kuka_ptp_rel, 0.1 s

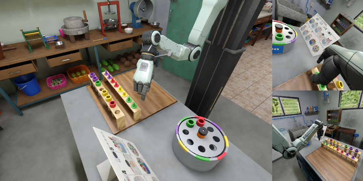R joints -7 11 109 22 -90 -31, 580 149 188, -1 0 -100, 72 69 -1, 31, tips 20 22 149, 19 91 150, 8 52 89, -13 48 79. Torso joints 818. Camera 840 594 648, -32 -69 -65, -90 43 0

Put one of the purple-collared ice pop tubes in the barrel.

PTP_REL {A1 2.26, A2 1.13, A3 -1.55, A4 -0.05, A5 0.06, A6 -0.60}
GRIP(31.2)
